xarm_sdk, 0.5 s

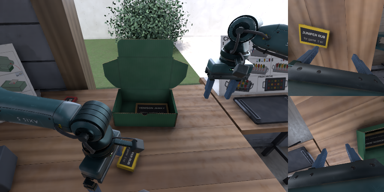R 491 -250 163, 0 1 -100, 4 100 1, 60. L 296 97 41, -1 0 -100, -96 29 1, 108. Base. Camera 116 0 450, 79 0 -61, 0 -100 0
right.set_servo_cartesian([491.3, -250.1, 163.4, 179.7, 0.1, 177.7])
right.set_gripper_position(462)
left.set_servo_cartesian([295.5, 97.2, 40.9, 179.7, -0.3, -106.6])
left.set_gripper_position(833)
base.move(0.0, 0.0, 0.0)

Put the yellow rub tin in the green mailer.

left.set_servo_cartesian([299.4, 94.3, 17.7, 180.0, 0.1, -106.6])
left.set_gripper_position(547)
base.move(-0.1, 0.0, 0.0)
